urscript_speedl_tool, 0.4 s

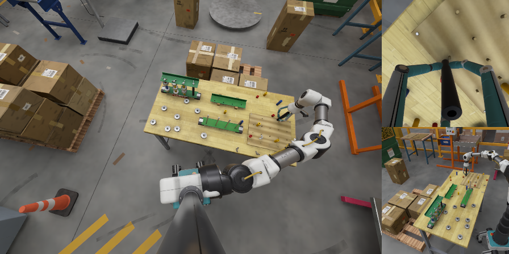R 703 996 459, 0 100 0, -99 0 -13, 14, tips 0 -12 199, 12 7 200, -11 7 199. Base. Camera 1048, -1 93 36, 100 1 0

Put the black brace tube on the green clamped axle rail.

speedl(in_tool([0.005, 0.065, -0.083, 0.00, 0.00, 0.00]), a=5)
rq_move(255)
set_thumb([0.000, 0.000, 0.000])
set_index([0.000, 0.000, 0.000])
set_middle([0.000, 0.000, 0.000])
set_base([0.000, 0.000, 0.000])
